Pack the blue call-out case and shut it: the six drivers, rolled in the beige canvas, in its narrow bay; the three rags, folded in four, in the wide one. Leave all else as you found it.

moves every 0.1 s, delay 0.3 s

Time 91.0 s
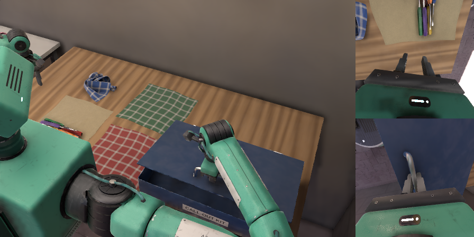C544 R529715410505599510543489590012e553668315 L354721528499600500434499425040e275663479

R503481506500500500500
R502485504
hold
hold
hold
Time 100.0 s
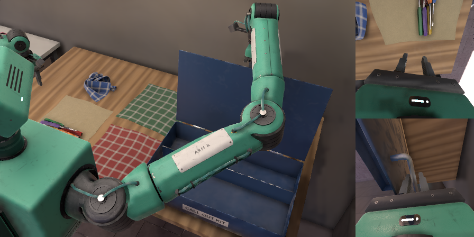C544 R563672481497600496543505590023e550642394 L354721528499600500434499425040e275664478

R495459497510500495503
R490461493511500494500
R484470488511500495505
R477483481508500497500
R472494474505500498505
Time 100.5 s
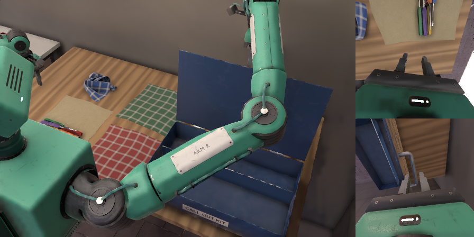C544 R561655481504599509543490590026e550636391 L354721528499600500434499425040e275664478

R469499471504500499500e509504472
R468500470503500499504e507503474
R468505471e506505479
R469510474
R471519478497500502500
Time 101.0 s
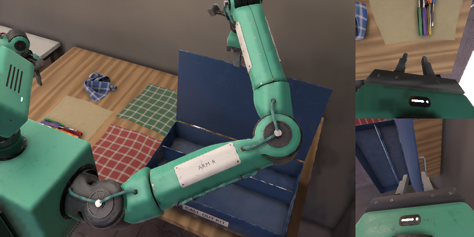C544 R547649469510597521542476588040e554635376 L354721528499600500434499425040e275664478

R473528480495500503500
R473532481494500503500
R474531481494500503500
R473530481494500503500
R473530481494500503500e502507498
